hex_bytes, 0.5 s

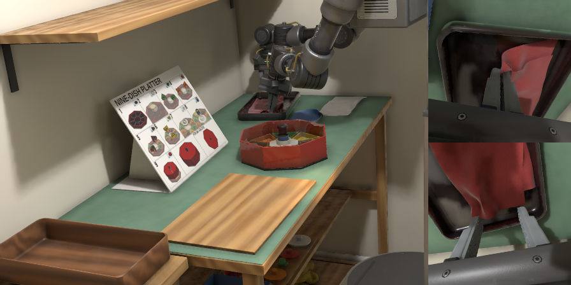R 160 636 2555, 1 100 -1, -93 1 37, 51. L 139 668 2345, -24 96 18, -88 -29 37, 2. Base. Camera 695, -3 31 95, 99 10 0

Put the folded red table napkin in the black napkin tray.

8047E69028078037EC888800800800800800800FFF800800800
